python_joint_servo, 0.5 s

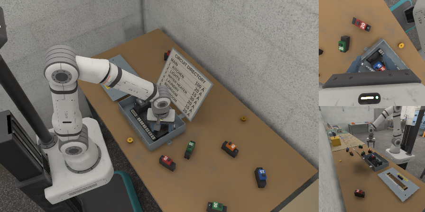R joints 11 5 128 1 47 106, 422 -65 1009, 0 1 -100, -89 46 0, 64. Torso joints 492. Base. Camera 185 -679 2019, 22 57 -79, 93 -38 -2
arm.servo_j([0.186, 0.084, 2.237, 0.021, 0.820, 1.848])
arm.gripper.move(0.064)
torso.move(0.492)
base.move(0.000, 0.000, 0.000)

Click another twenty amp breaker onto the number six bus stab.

arm.servo_j([0.450, 0.190, 2.240, 0.009, 0.712, 2.105])
